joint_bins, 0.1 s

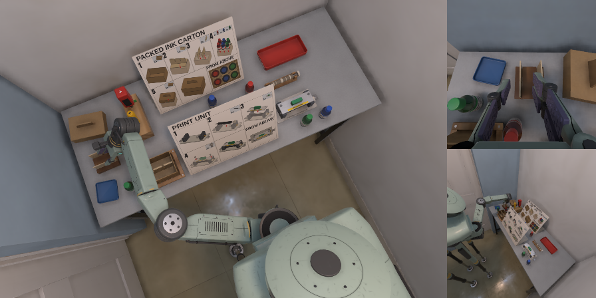R joints -69 109 99 74 108 89 -94, 749 466 125, 1 62 -79, 100 -2 0, 40. Torso joints 619. Base. Camera 335 146 1295, 20 -10 -97, -43 -90 0

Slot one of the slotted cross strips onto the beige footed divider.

128 125 130 128 130 126 127 44 128 128 128 128
